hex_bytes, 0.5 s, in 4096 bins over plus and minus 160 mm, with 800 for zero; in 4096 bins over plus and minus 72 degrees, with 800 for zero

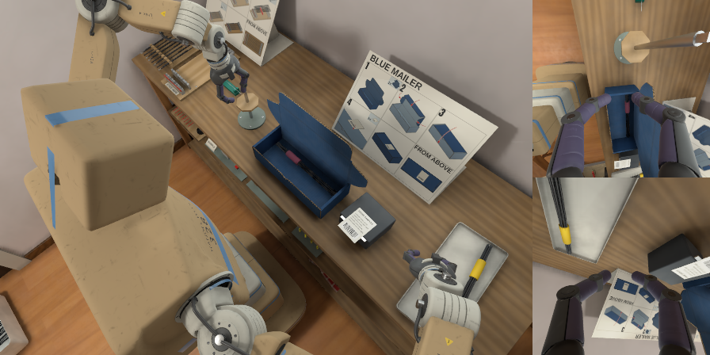R 302 879 214, 25 82 51, -94 9 32, 30, tips 0 -23 146, 0 23 147. L -185 776 707, 11 99 10, 75 -15 64, 30, tips 0 24 146, 0 -23 147. Base. Camera 1029, -11 88 46, 99 12 0

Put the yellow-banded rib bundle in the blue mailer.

9522688CA87585B998C3F8008008008008008007FC802800800800800C2D800800800800800800800800800
